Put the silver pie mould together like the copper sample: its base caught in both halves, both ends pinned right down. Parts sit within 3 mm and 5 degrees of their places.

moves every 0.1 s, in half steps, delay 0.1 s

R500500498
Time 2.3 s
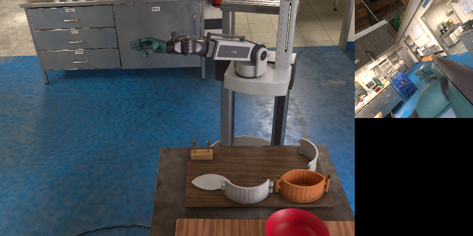C535 R448712688414514452450485585093t515490622i521603619m504605623r487605619l472601598e522723705

R500496498
R500484498e500484500
R499470496e500468500
R497458497e500456500
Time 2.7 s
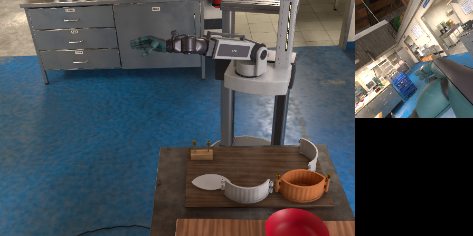C535 R448708688414514452450485585093t515490622i521603619m504605623r487605619l472601598e522719705

R498452498e500452500
R500450498e500452500
R500460498e500460500
R500462498e500460500
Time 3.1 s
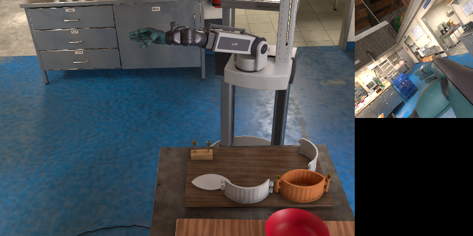C535 R448699688414514452450485585093t515490622i521603619m504605623r487605619l472601598e522711705

R500458498e500458500
R499456496e498456500
R497456497e498454500
R498460498e500458500
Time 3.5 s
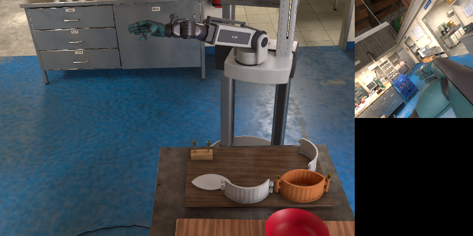C535 R448690688414514452450485585093t515490622i521603619m504605623r487605619l472601598e522702705

R500468498e500466502
R500484498e502482500
hold
hold
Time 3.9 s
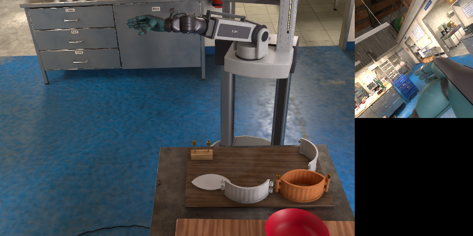C535 R448685688414514452450485585093t515490622i521603619m504605623r487605619l472602598e522695705

hold
hold
hold
B500503500
B499509500
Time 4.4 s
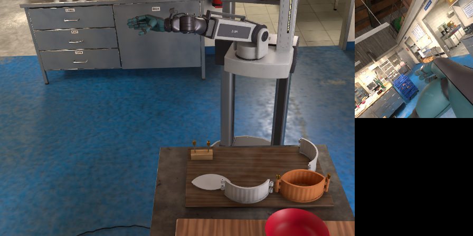C535 R448685688414514452450485585093t515490622i521603619m504605623r487605619l472601598e522695705

B499519500
B499528500
B498538500
B497545500
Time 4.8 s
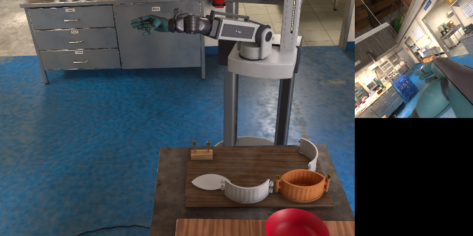C535 R457685686414514452450485585093t515490622i521603619m504605623r487605619l472602598e533695702

R502498498 B497552500
B497557500
B496562500
B496563500
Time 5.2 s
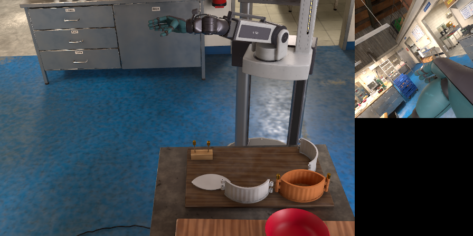C535 R479685679414514452450485585093t515490622i521603619m504605623r487605619l472602598e556695695

B497564500
B497565500
B496562500
B496558500
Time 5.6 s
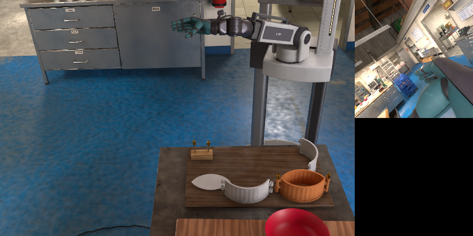C535 R505685671414514452450485585093t515490622i521603619m504605623r487605619l472602598e582695687

B497552500
B498548500
B498540500
B498530500
